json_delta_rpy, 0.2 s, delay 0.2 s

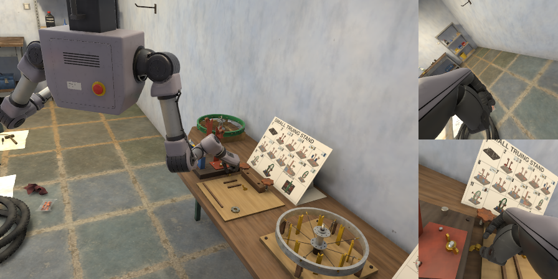R 412 -453 43, 19 -2 -98, 36 -93 9, 8, tips 15 30 124, 22 62 125, 5 43 74, -11 40 66, -27 37 59. L 440 420 282, 0 0 -100, -93 -37 0, 0, tips 21 -44 81, 20 -47 125, 5 -44 74, -11 -40 66, -27 -38 60. Base. Camera -997 -592 871, 89 17 -42, 21 -98 6

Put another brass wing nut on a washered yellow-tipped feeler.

{"right": {"position": {"x": 1.6, "y": 0.4, "z": -4.6}, "rotation": {"roll": 0.0, "pitch": 0.0, "yaw": -0.8}, "grip": 0.09}}
